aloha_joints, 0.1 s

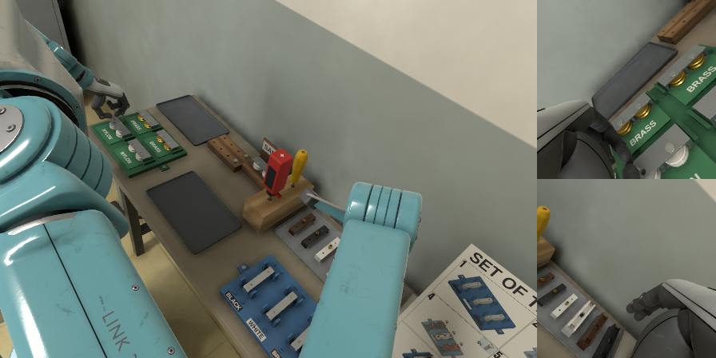R joints 118 100 -114 124 69 -57 29, 405 -441 264, 0 0 -100, 100 0 0, 96, tips 15 -12 123, 21 106 124, 4 106 125. L joints 12 83 -59 127 1 -44 86, 326 351 52, 0 0 -100, -100 -1 0, 1, tips 18 -33 106, 19 -54 108, 6 -43 71. Torso joints 339. Base. Camera 42 -502 706, 56 44 -71, 73 -66 17
[0.217, 1.441, -1.032, 2.220, 0.009, -0.764, 1.502, 0.01, 0.018, -0.033, 0.106, 0.019, -0.054, 0.108, 0.006, -0.043, 0.071, 2.063, 1.753, -1.984, 2.156, 1.202, -1.000, 0.501, 1.00, 0.015, -0.012, 0.123, 0.021, 0.106, 0.124, 0.004, 0.106, 0.125, 0.339, 0.000, 0.000, 0.000]

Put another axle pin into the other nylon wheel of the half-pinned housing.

[0.211, 1.420, -1.035, 2.201, -0.006, -0.763, 1.502, 0.00, 0.018, -0.033, 0.106, 0.019, -0.053, 0.107, 0.006, -0.043, 0.071, 2.063, 1.754, -1.984, 2.156, 1.202, -1.000, 0.500, 1.00, 0.015, -0.012, 0.123, 0.021, 0.106, 0.124, 0.004, 0.106, 0.125, 0.339, 0.000, 0.000, 0.000]
